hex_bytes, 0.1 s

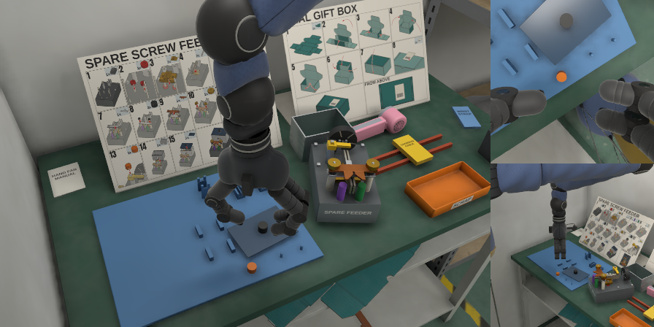R 26 601 482, 9 100 -2, 97 -9 -21, 47, tips 0 -36 159, 15 34 160, -15 34 160. Base. Camera 734, 0 69 73, 100 0 0

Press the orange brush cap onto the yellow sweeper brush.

7C57DB8ED7EE80E7F6AF2800800800800800800800800800800800800
